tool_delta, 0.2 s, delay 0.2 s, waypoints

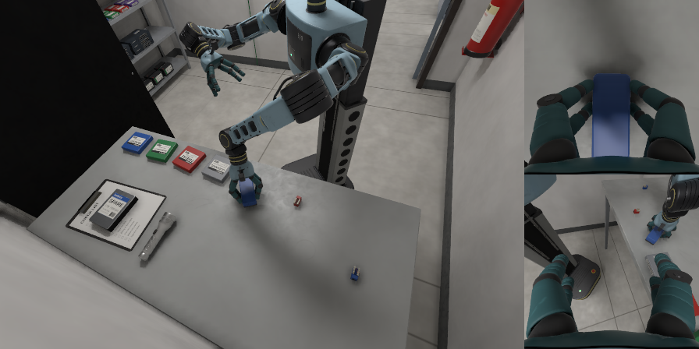R -195 526 842, 55 63 -55, -65 -9 -76, 112, tips 19 -66 131, 19 66 131, -19 66 131, -19 -66 131. L -138 730 453, 9 89 -45, -98 0 -19, 44, tips 19 30 130, 19 -30 130, -19 -30 130, -19 30 130. Camera 753, -10 80 59, 99 12 0

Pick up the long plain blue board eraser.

R500500500 L521494467495500509485t500486497i500521494m500521495r500480495
